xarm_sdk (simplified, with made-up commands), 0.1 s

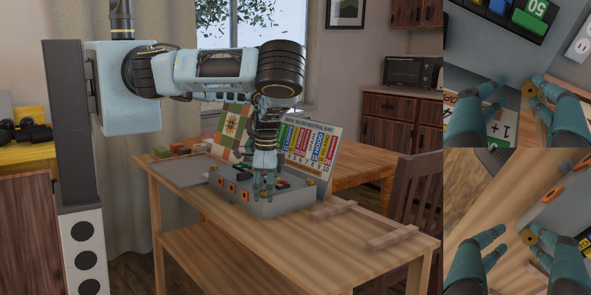R 378 -187 80, -1 1 -100, 61 79 0, 37, tips 19 -25 131, 19 28 131, -19 29 132, -19 -25 131. L 544 127 79, -1 0 -100, -50 86 1, 39, tips 20 30 131, 19 -25 131, -19 -25 131, -19 28 131. Base. Camera -147 -1078 497, 39 88 -26, 91 -41 -2
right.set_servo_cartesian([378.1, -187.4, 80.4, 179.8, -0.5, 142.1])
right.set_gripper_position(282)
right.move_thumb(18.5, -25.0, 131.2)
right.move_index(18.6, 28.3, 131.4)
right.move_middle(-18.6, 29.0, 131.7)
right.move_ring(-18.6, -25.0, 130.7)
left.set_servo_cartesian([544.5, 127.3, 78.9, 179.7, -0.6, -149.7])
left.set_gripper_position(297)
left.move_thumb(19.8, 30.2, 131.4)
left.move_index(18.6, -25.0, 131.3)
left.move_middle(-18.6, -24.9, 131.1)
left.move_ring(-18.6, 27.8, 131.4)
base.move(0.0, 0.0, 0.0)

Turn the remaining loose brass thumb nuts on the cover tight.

right.set_servo_cartesian([412.8, -172.0, 79.9, 180.1, 0.0, 141.7])
right.set_gripper_position(259)
right.move_thumb(18.6, -25.2, 131.3)
right.move_index(18.6, 25.4, 130.6)
right.move_middle(-18.6, 23.6, 130.6)
right.move_ring(-18.6, -25.3, 131.2)
left.set_servo_cartesian([542.4, 164.1, 79.2, 180.1, 0.1, -149.9])
left.set_gripper_position(258)
left.move_thumb(18.7, 25.1, 130.6)
left.move_index(18.6, -24.9, 131.1)
left.move_middle(-18.6, -25.9, 131.1)
left.move_ring(-18.6, 23.8, 130.8)
base.move(-0.1, -0.2, -0.1)
